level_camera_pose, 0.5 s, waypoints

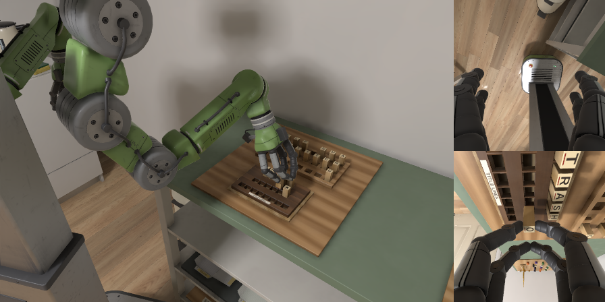R 148 570 678, 38 87 -30, 63 0 78, 12, tips 18 -14 146, 18 14 146, -18 7 146, -18 -5 146. L -462 472 903, 0 100 0, 97 0 -24, 126, tips 18 74 147, 18 -74 147, -18 -74 147, -18 74 147. Base. Camera 665, -1 58 81, 100 2 0
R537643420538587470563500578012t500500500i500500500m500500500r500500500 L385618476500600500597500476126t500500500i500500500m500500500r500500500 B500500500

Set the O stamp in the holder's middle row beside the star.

R537646420538587470563500578000t500505498i500493497m500494497r500507497
